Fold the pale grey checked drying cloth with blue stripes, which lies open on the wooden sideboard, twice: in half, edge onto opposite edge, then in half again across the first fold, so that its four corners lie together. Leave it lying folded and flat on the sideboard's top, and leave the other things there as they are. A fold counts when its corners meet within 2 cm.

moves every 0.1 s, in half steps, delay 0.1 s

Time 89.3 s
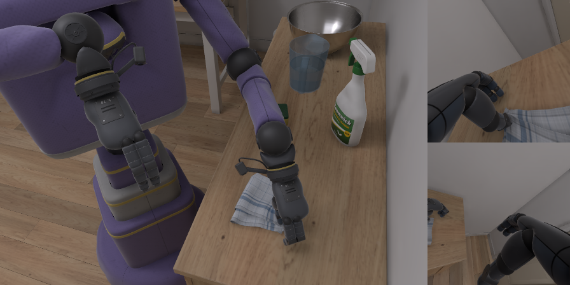C544 R463598345501600500546500411083t517489604i526592607m507592607e379552343 L525666350502600492471508595036t517486606i526434606m507434606e509623450

L498500497
L498496494
L498494494
L501480494t500500499
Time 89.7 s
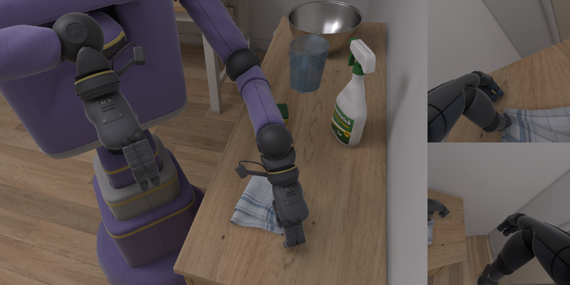C544 R463598345501600500546500411083t517489604i526592607m507592607e379552343 L525666349502600492471508595036t517486606i526434606m507434606e508623449

L502464496504498502500
L509450496515492504500
L512446497524488508500
L515446497526488509500
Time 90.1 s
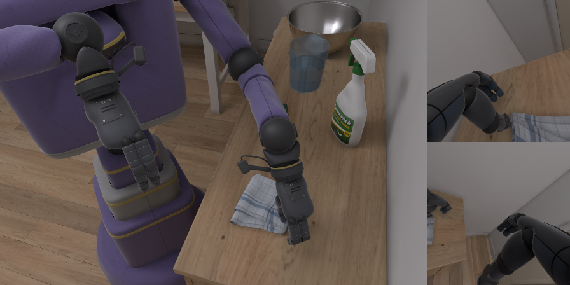C544 R463598345501600500546500411083t517489604i526592607m507592607e379552343 L526659348500600500467500595036t517486605i526434606m507434606e510621445

L514454500522490507500
L508470502512494504500
L501488502506498501500
L499496503
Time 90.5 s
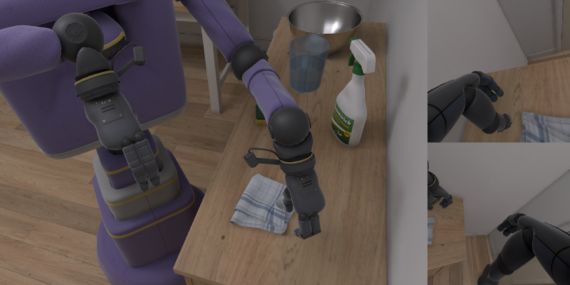C544 R463598345501600500546500411083t517489604i526592607m507592607e379552343 L528652348495599512463486592036t517486605i526434606m507434606e512614437

hold
L499494506t500506500i500494500m500494500
L496476519497500499500t500515500i500484500m500484500
L497458538494502499500i500486500m500486500
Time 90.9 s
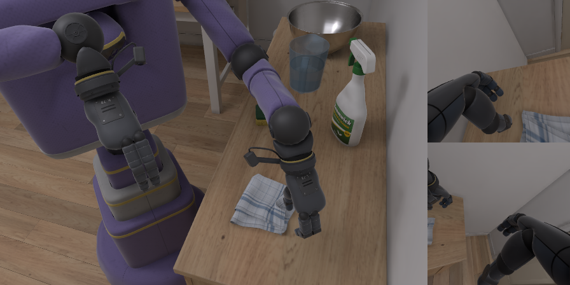C544 R463598345501600500546500411083t517489604i526592607m507592607e379552343 L529651349495599513463486592042t517489605i526431606m507431606e512614437

L499448563491502497500t500510500
L500448579489500495500
L501454588491500497500
L503460587491500497500
